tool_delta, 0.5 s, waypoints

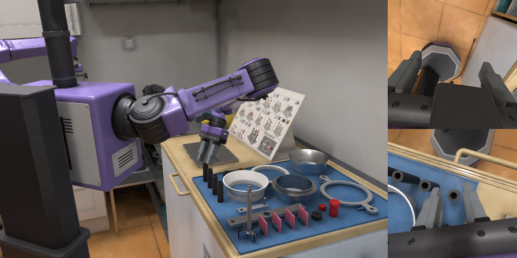R 20 475 1055, -35 87 -35, -71 0 71, 34. L -534 275 1373, 0 100 0, 93 0 37, 94. Base. Camera 567, -1 32 95, 100 5 0

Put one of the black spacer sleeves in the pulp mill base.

R485500526500500500500 L500500500 B500500500
